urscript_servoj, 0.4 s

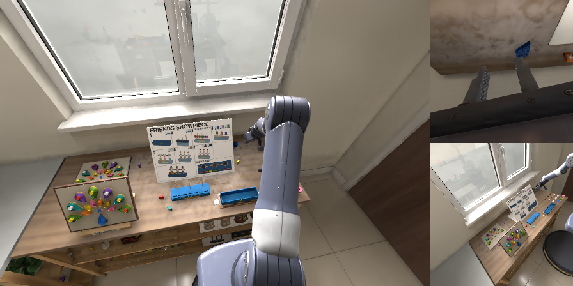R joints 20 58 70 25 27 127, 675 -182 103, 48 2 -87, -21 97 -9, 42. Torso joints 497. Base. Camera 22 138 785, 69 -12 -71, -17 -98 0
servoj([0.3551, 1.0147, 1.2208, 0.4333, 0.4728, 2.2086])
rq_move(158)
set_torso([0.497])
set_base([0.000, 0.000, 0.0000])

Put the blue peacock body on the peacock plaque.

servoj([0.2687, 1.1793, 1.0258, 0.3483, 0.4521, 2.5357])
